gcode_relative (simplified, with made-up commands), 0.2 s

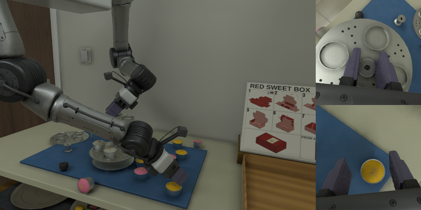R 386 116 84, 35 61 -71, 87 -50 0, 63. L 92 132 213, -45 -50 -74, -74 68 0, 27. Base. Camera 676 -398 426, -56 80 -23, 81 58 4

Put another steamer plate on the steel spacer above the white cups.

T1 G91 G1 X-0.4 Y0.1 Z-0.1
T2 G91 G1 X-2.2 Y1.2 Z-2.6 A0.2 B-0.1 C0.0 S22.8
